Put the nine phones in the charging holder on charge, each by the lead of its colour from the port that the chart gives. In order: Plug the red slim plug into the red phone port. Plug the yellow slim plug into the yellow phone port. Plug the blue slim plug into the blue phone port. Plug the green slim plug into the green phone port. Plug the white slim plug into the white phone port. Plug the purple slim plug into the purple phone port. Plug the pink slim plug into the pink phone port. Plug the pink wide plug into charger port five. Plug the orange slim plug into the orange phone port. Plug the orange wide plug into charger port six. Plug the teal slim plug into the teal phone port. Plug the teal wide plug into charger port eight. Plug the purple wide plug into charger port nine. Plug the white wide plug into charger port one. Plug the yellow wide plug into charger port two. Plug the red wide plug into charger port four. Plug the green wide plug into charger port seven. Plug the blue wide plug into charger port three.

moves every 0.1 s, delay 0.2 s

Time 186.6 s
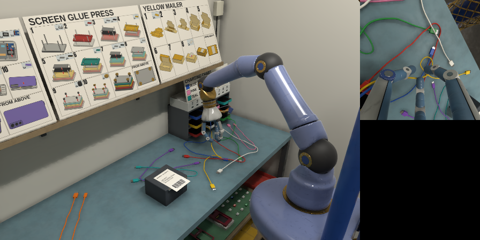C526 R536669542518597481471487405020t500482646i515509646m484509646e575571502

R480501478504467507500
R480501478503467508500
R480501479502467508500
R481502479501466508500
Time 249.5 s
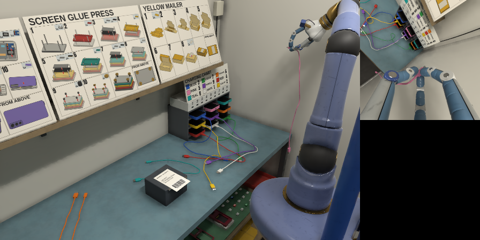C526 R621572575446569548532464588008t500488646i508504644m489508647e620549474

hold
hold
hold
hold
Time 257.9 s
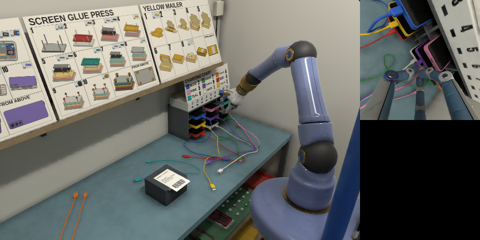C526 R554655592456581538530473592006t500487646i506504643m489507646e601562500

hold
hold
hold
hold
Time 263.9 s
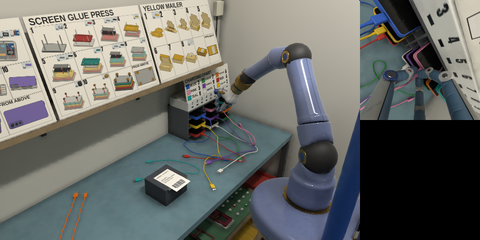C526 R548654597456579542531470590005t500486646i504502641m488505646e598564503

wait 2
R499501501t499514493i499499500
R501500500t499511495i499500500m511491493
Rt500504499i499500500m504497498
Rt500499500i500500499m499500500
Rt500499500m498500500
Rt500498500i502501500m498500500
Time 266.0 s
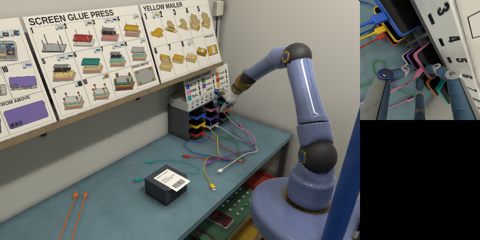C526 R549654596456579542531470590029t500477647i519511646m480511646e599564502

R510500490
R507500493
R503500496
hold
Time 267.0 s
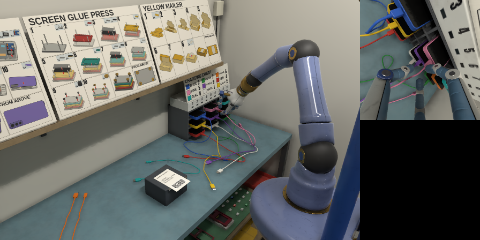C526 R554654592456579542531470590029t500477647i519511646m480511646e602561499

R531486493500498500500t500505500i496498500m504498500
R541489500m504498500
R544496513499499499500t500504498i496498498m504498498
R543504524t500501500i499499500m501499500
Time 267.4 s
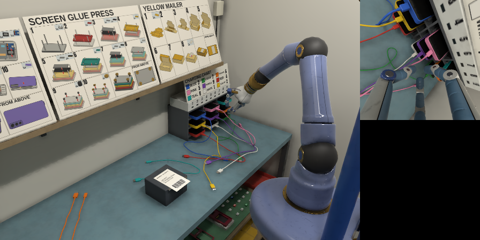C526 R569649590455579541529469591018t500483647i515509646m485509646e609557494

R541512529499499499500t500502499i498499499m501499499
R538518527499500499500t500504499i495497498m505497498
R524531519499500499500t500499501i501500501m500500501
R511542512499500499500
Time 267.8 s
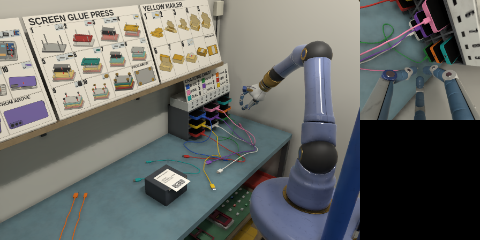C526 R585654600456581539527471592012t500486646i512507645m487507645e615565503

R503543506t500497501
R499537502500501499500
R497528500
R497519500
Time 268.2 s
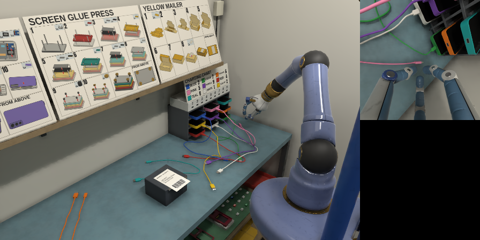C526 R588672603457582538527472592016t500484647i514508647m486508646e618574512

R499510500
hold
hold
hold
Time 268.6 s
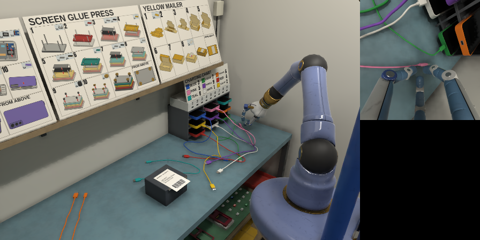C526 R587677604457582538527471592016t500484647i514508647m486508646e619577514

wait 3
R497508494
R494516489
R495517490
R497514493
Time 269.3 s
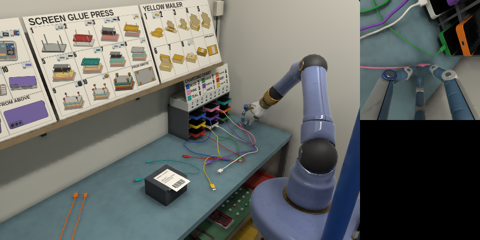C526 R586680602457582538527471592016t500484647i514508647m486508646e620577514

R498508496
hold
hold
Rt500498501
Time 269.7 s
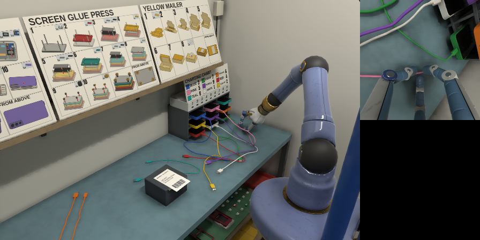C526 R585684599457582538527471592015t500486646i514508647m487508646e621578515

R500501500t500497501
R500502500
hold
R500502500t500496502
Rm498499501
Rt500495502
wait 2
Rt500495503
R500501500t500499502i497499500m501498500
Rt500503501i495498500m504497500
R500502499t500505500
R505502496t500505500i495497500m505498500
R511501492t500504500i495497500m505497500
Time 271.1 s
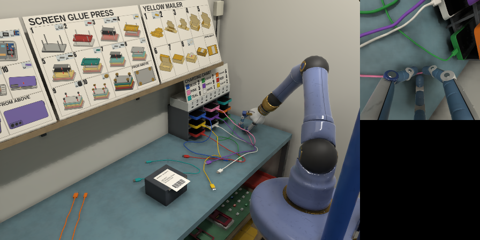C526 R585685599457582538527472592006t500490646i510506647m490506647e621578514

R517500486t500504501i495497500m504497500
R520500482t500504500i495497499m505496499
R520500482t500505500i494496499m506495499
R517501485t500507499i493496498
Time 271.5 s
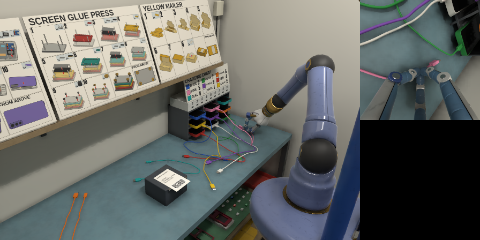C526 R592684592457582539528471592000t500493648i507504648m493506648e627576511

R513501489t500504499i496497498m504496498
R509501492t500504498i493495496m506495496
R505501496t500499498i497497497m502497497
Rt500491499i505502498m494501498
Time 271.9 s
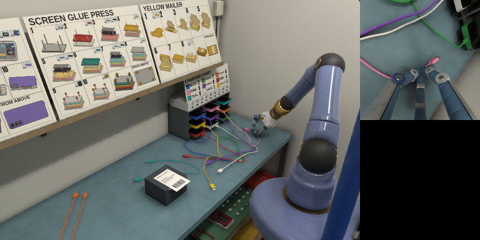C526 R597684588457582539527471592000t500494648i507505649m494506649e632574507

Rt500485499i511506498m489504498
Rm489505499
Rt500488501i508504500m490505500
Rt500490501m492504500
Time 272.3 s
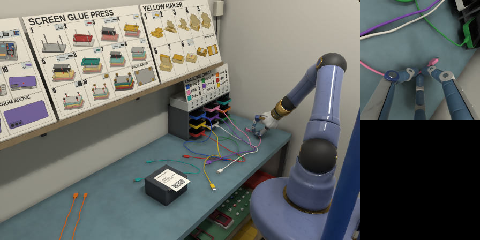C526 R598684588457582538527471592018t500484645i515509647m486509646e632574507

Rt500491501m493503500
R500500500t500491502
R500495500t500498501i496498498m500499500
R500488500t500504499i492495496m507496498
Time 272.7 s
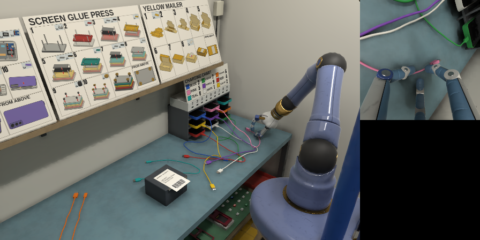C526 R598684588457582538527471592027t500479645i518510647m481512645e632574507

R500480500t500508498i491495496m509495497
R500477500m507496498
R500486500t500496502i506504503m496503503
R500496500t500496503m495503504
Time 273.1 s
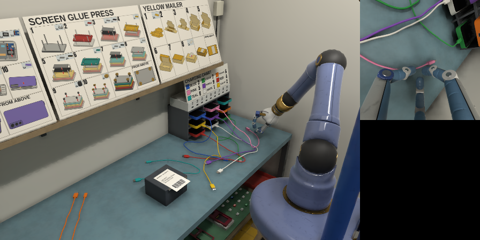C526 R598676588457582538527471592012t500483644i510505643m487507643e629569504

Rt500497502m495503503
hold
hold
hold
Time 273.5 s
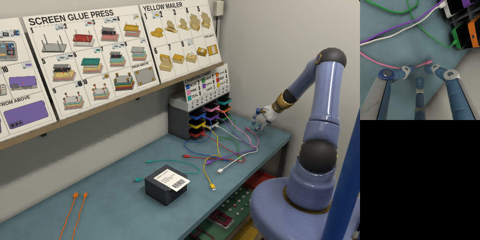C526 R598676588457582538527471592025t500479647i518510647m482510647e628568503

hold
Ri501500500
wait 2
R496500505496504495500
R492500510490508490500
R487500516484512485500
R487499521480516481500
R487498521480516482500
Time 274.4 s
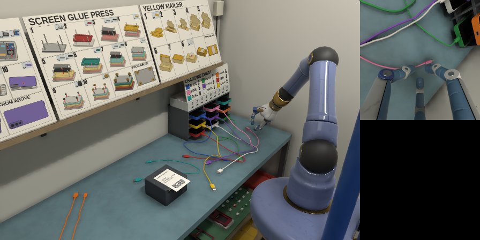C526 R596676590468589532532479592026t500479647i518510647m482510647e612569508

R489499518482514485500
R492500514486511488500
R493500510490508492500
R496500505495504496500
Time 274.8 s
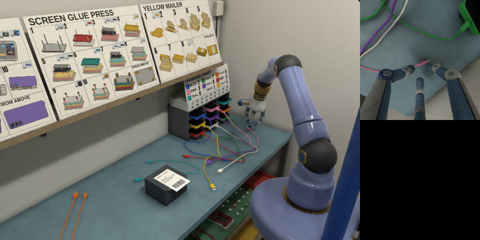C526 R591676599496600506550497587026t500479647i518510647m482511647e592583518

hold
hold
hold
hold
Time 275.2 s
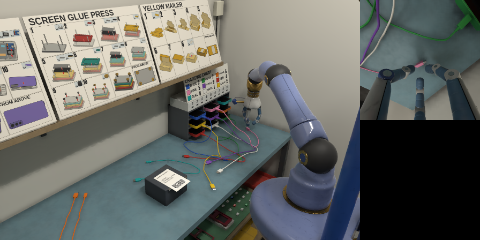C526 R590676600499600502553499585026t500479647i518510647m482511647e591588521

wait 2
R498509499500502500500
R495518499500503500500
R496516499500502500500
R499510500500501500500
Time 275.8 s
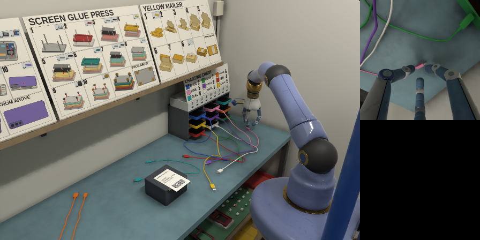C526 R589680599499600502555499584026t500479647i518510647m482511647e590589521

R502505501
R504504502
R504504502
R504504501
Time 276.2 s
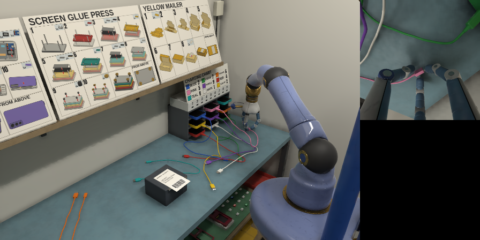C526 R589683600499600502555499583026t500479647i518510647m482511647e590591522

R503505501i499501500
R502506500
R500504500
hold
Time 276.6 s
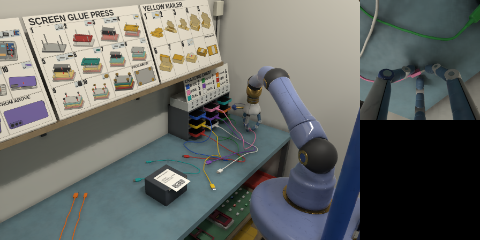C526 R591685600499600502555499583025t500479647i518511646m482510647e591592523

hold
hold
hold
hold
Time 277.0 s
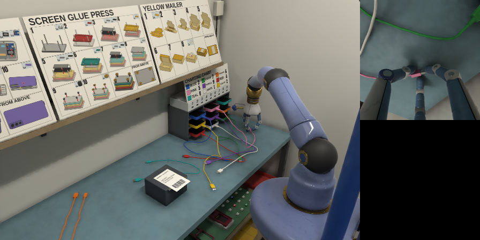C526 R591685600499600502555499583025t500480646i517511646m482510646e591593523

hold
R500503500
hold
hold
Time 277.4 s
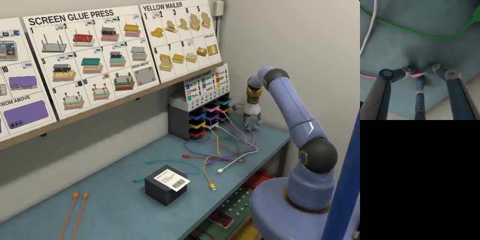C526 R591685600499600502555499583025t500480646i517511646m482510646e591593523

hold
Rt500499501
hold
hold
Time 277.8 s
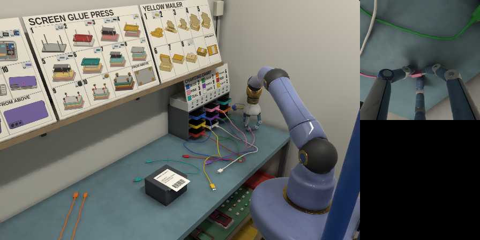C526 R591685600499600502555499583025t500480646i517511646m482510646e591593523

hold
hold
Rm499499500
Rm499499501
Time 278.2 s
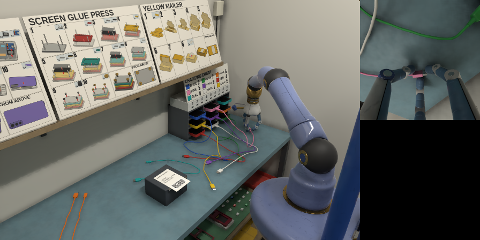C526 R591685600499600502555499583025t500480647i517511646m482511646e591593523

hold
Rt500498500
R499501501m498500501
R498497503
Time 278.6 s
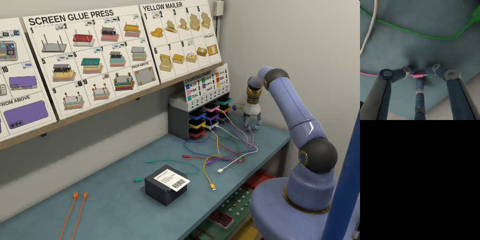C526 R591685600499600502555499583025t500479647i517511646m483510647e591593523

R498495506
R499495509t500501500m500501500
R502498507m501500499
R504500503
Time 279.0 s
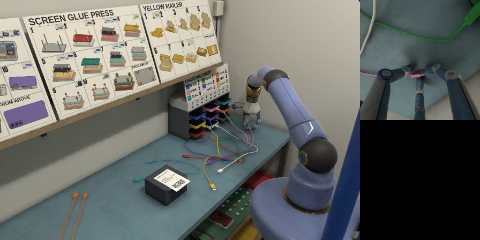C526 R590684603499600502555499583027t500478647i517511646m481510647e591595524

R505500500
R506500500
R507499501
R507499501
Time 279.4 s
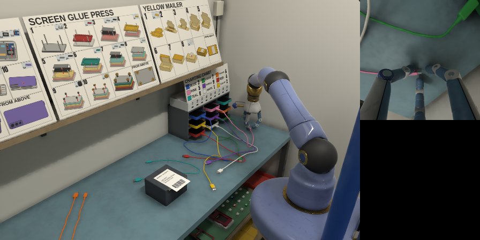C526 R592684603499600502555499583025t500479647i517511646m482510646e592595525

R505496500
R502492499
R500489497500505500500
R499489495500512500500
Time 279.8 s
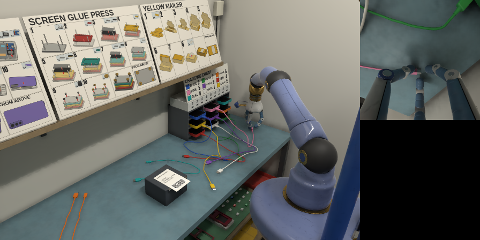C526 R594682604499600502555499583025t500479647i517511646m482510646e593594524

R499491494500515500500
R499493493500516500500
R500495493499515499500
R500496495499513500500
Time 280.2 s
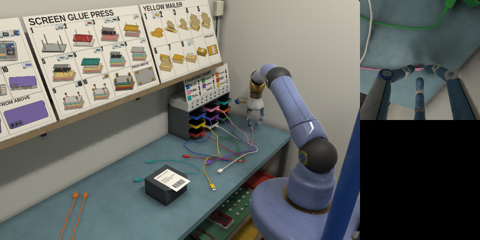C526 R594678601500600502574499568025t500479647i517511646m482510646e592590522

R499498496500510500500
R500498497500507500500
R500498498500504500500
hold
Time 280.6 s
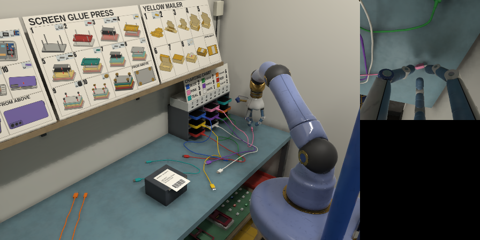C526 R594677599500600502582499557025t500479647i517511646m482510646e590588521

hold
hold
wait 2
R500504500500509500500t500501500i499499500m501500500
R500508500500517500500
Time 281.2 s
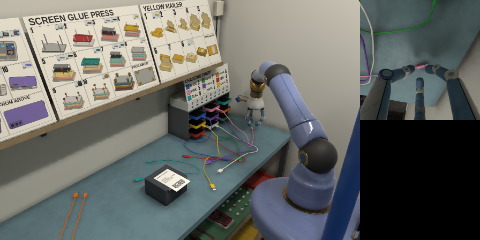C526 R594677599500600502583499556025t500479647i517511646m482510646e590588520

R500509500500516500500
R501508500500511500500
R500507500500506500500
R500505500
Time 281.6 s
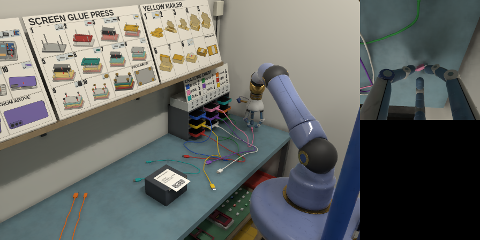C526 R594680599500600502593499537024t500480647i517510646m483510646e589590521

R500504500
R500504500i501500500
hold
R500502499
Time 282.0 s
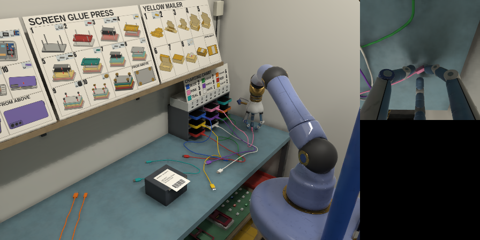C526 R594682599500600502594499535024t500480647i517510646m483510646e589590522

hold
hold
hold
Ri499499500
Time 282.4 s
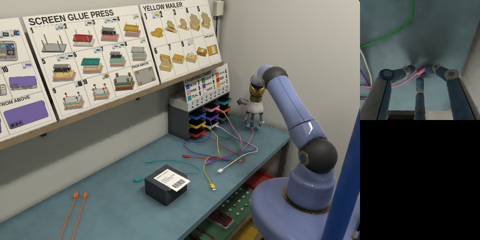C526 R594682599500600502594499535025t500480647i518510646m483510646e589590522

Ri499499501
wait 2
Ri498499500
R500502499
R502503499
R503503499
R504504499
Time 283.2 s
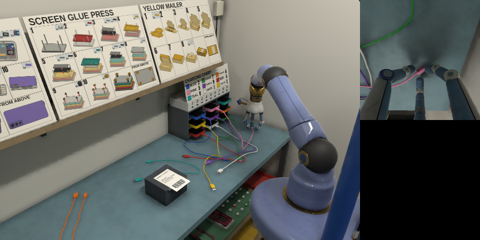C526 R595682599500600503594499535024t500480647i517509647m483510646e589590521

R503506499
R503507499i498502500
R502509498i498503501
R501511498i498504501
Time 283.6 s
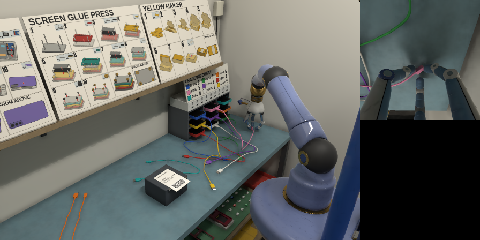C526 R595682600500600503594499535023t500480647i517507646m483510646e589590522

R500511497i498505502
R501511497i498506502
Ri498507503
Ri499508504
